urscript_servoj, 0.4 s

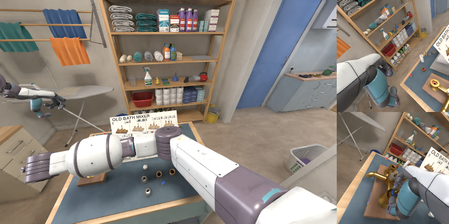R joints 73 -12 -91 86 30 -106 108, 514 357 109, 0 1 -100, 96 -27 0, 12, tips 25 34 133, 27 79 136, 9 55 79. L joints 66 66 -41 88 82 -72 -9, 721 503 340, 0 0 -100, -92 40 0, 24, tips 24 -28 133, 25 -89 135, 9 -54 92. Torso joints 562. Base. Camera 122 -15 708, 79 -15 -59, -18 -98 0
servoj([1.2713, -0.2094, -1.5885, 1.5039, 0.5190, -1.8431, 1.8806]) # right
rq_move(229) # right
set_thumb([0.025, 0.034, 0.133]) # right
set_index([0.027, 0.079, 0.136]) # right
set_middle([0.009, 0.055, 0.079]) # right
servoj([1.1584, 1.1498, -0.7180, 1.5342, 1.4308, -1.2562, -0.1582]) # left
rq_move(204) # left
set_thumb([0.024, -0.028, 0.133]) # left
set_index([0.025, -0.089, 0.135]) # left
set_middle([0.009, -0.054, 0.092]) # left
set_torso([0.562])
set_base([0.000, 0.000, 0.0000])

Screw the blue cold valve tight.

servoj([1.3838, -0.0244, -1.6665, 1.6623, 0.6212, -1.2699, 1.2513]) # right
rq_move(214) # right
set_thumb([0.024, 0.031, 0.133]) # right
set_index([0.026, 0.085, 0.136]) # right
set_middle([0.009, 0.055, 0.086]) # right
servoj([1.1590, 1.1511, -0.7167, 1.5339, 1.4323, -1.2561, -0.1596]) # left
